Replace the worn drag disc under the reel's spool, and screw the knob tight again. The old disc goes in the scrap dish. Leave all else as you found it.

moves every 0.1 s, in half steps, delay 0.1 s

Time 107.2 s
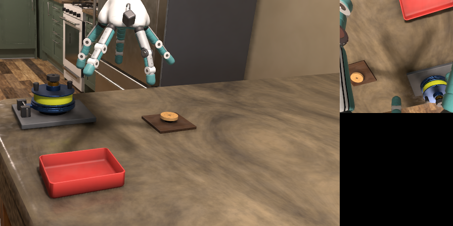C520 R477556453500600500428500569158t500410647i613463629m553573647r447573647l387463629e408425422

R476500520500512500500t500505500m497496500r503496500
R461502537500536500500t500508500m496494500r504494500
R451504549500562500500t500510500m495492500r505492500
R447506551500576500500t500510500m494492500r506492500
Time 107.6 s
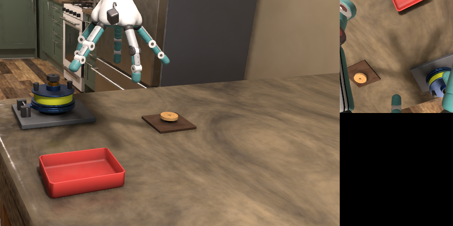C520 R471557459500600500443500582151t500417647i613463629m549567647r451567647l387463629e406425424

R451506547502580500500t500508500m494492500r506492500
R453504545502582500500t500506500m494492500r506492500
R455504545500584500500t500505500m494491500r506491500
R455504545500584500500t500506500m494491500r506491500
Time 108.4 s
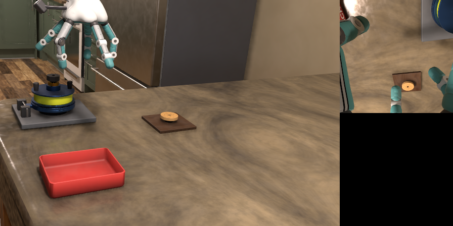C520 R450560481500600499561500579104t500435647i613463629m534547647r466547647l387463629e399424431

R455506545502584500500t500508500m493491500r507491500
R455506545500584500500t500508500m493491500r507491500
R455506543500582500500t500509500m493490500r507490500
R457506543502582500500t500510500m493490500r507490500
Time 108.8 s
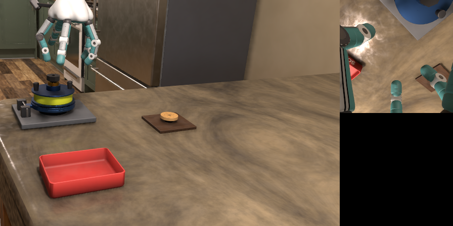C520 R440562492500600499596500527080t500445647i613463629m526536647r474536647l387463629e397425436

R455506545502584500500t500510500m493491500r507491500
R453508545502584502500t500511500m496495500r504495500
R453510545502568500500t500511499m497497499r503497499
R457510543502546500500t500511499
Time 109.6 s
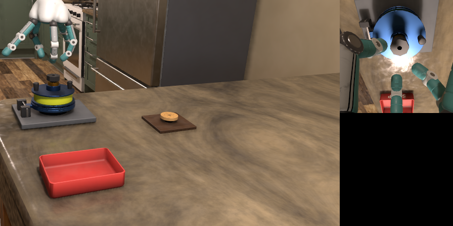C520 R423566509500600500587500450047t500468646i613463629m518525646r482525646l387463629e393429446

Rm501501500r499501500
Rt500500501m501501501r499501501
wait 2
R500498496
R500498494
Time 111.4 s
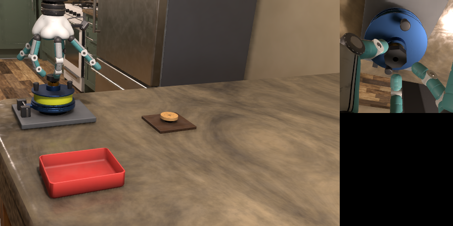C520 R426577508500600500480500402047t500469647i613463629m519525647r481525647l387463629e398434453

R500510496
hold
R500498498
hold
hold
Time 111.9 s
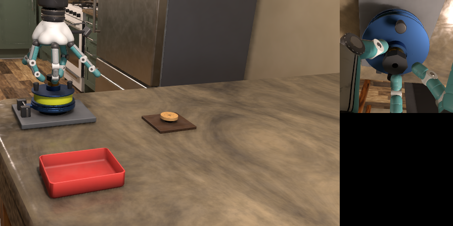C520 R426580508500600500473500404047t500469647i613463629m519525647r481525647l387463629e398435454

R500498496
Rt500504500m497497500r503497500
Rt500508500m495494500r505494500
Rt500508500r505494500
Rt500506500m496495500r504495500
R500498498500496500500t500502499m498497499r502497499
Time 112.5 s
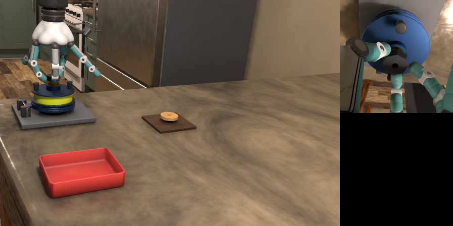C520 R426580508500600500473500404035t500475647i613463629m515521647r485521647l387463629e398435454

R500498496500490500500t500511495i499501501m495493496r505492496l501501501
R500500496500480500500t500522487i496501504m489484490r511484489l504501504
R500498496500470500500t500531479i494502505m485478484r516478483l506502505
R500498496500454500500t500531479i494502505m485478484r516478483l506502505
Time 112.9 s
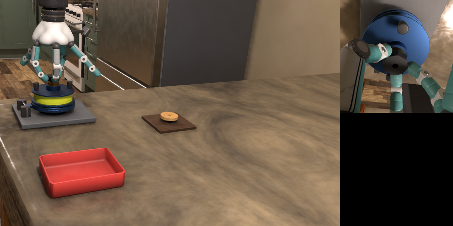C520 R426580508500600500481500402029t500477647i612464630m512518646r487519646l388464630e398435454

R498496496500436500500t500532478i494502505m484478483r516476482l506502505
R498496496500420500500t500532477i494502505m484478482r516475481l506502505
R500496496500406500500i494502505l506502505
R500496496500400500500i494502504r515475481l506502504
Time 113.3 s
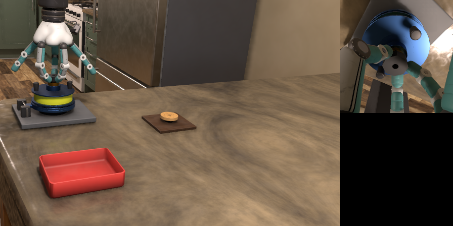C520 R426580509500600500527500404027t500478646i605466636m513517646r488519646l395466636e398435454

R498496494500398500500
R500496494500396500500
R500496494500396500500i496501502l504501502
R500496494500398500500i495502503r514474482l505502503
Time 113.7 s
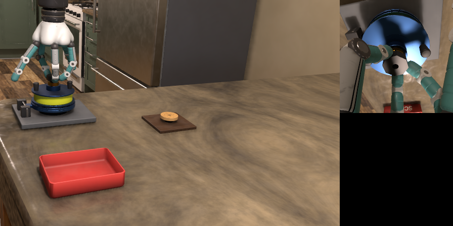C520 R426580509500600500592500460027t500478646i598468641m513517645r489519646l402468641e398435454

R500496494500398500500
R500496494500396500500i496502502l504502502
R500496494500396500500
R502496494498396500500i497501501r513474481l503501501
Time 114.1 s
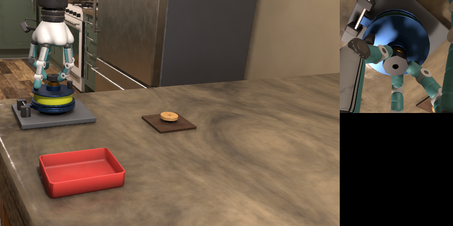C520 R425580509500600501596500527027t500478646i594470643m513517645r488519646l406470643e398435454

R502496494498396500500t500531478i497501501l503501501
R502496494500398500500
R502496494500398500500
R502496494500396500500
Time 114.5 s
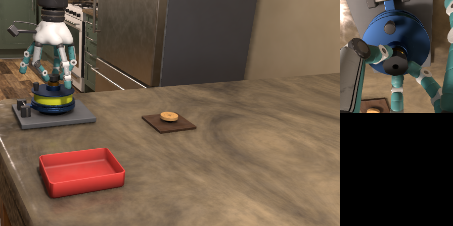C520 R425580509500600500548500588027t500478646i590471645m513517645r488519646l410471645e398435455

R502496496500396500500
R504496496500398500500
R504496496500396500500
R504494498500396500500m483478482r513473481
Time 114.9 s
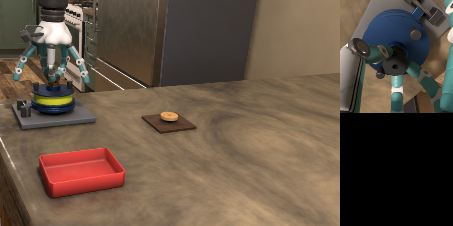C520 R425580508499600500462500593027t500478645i589471645m512517645r488519646l411471645e398435455

R502494498500398500500
R502496498500398498500
R502496500502396498500
R502494500502396500500
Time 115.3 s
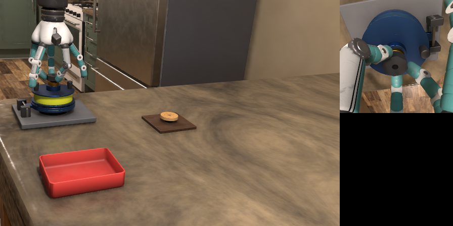C520 R425580508500600499412500547027t500478646i589471645m512517645r487519646l411471645e398435455

R502494500500398500500
R502496500500398500500
R500494500502402500500
R500494500502414500500
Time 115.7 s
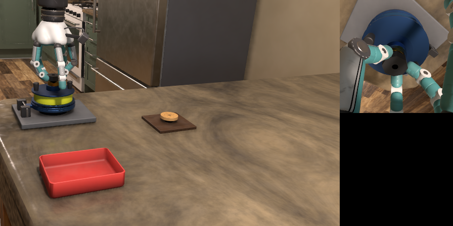C520 R425580508500600499404500470027t500478646i589471645m512517645r487518646l411471645e398435455

R500496500500430500500
R498496500500450500500
R498494500502468500500
R498494500502486500500
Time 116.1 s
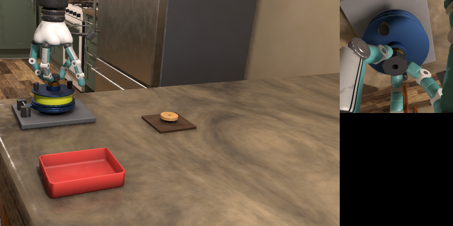C520 R426580508500600499433500425027t500478646i589471645m512517645r487518646l411471645e398435455

Rm484478483r513472480
R498496500500500500500
hold
Rt500520489m490486491r509483490
Rt500504499m498497499r502497499
Rt500499500m500501500r499500500
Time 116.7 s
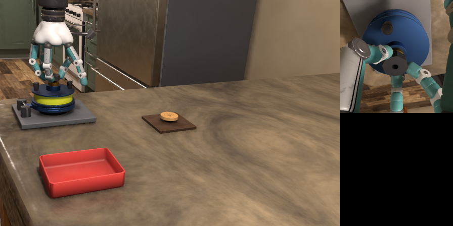C520 R426580508500600500439500421028t500478646i589471645m512517646r487519646l411471645e398435454

R498496498500504500500r499500500
R498498498500510500500t500500499m500500499r499500499
R498498498502524500500t500500499m500500499
R500498498502540500500t500497499m502503499r497503499
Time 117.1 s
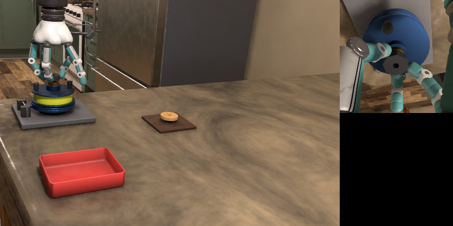C520 R425580508500600500436500423032t500475646i589471645m513519646r487520646l411471645e398435454

R500496498500562500500r497503500
R500498498500580500500
R500498496500590500500i510497495m501502501l490497495
R500498496500598500500t500499501i513495492m502502501l487495492
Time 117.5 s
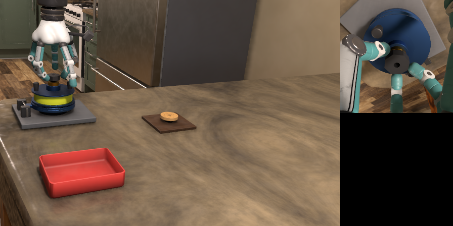C520 R425580509500600500409500458039t500472645i589471645m515522645r484523646l411471645e398435454

R500498496500600500500t500499501i513495492l487495492
R500498496500600500500t500499501i512496491r499500501l488496491
R500498498500600500500i509497493l491497493
R500498498500600500500i508498494l492498494
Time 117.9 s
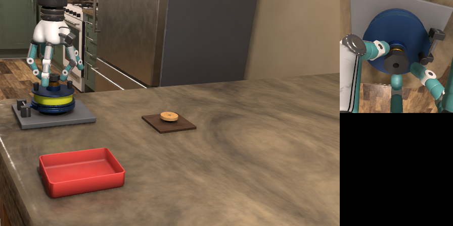C520 R425580508500600500405500532041t500471646i603466636m517523646r483523646l397466636e398435454

R500498498500600500500
R502498496500600500500i504499497l496499497
R502498496500600500500
R500498498500600500500
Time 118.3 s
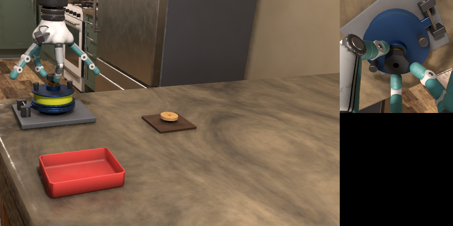C520 R425580508500600499455501589042t500471647i612464630m517523646r483523647l388464630e398435454

R500498498500600500500
R500498498502600500500
R500498496502600500500
R500498496500600500500
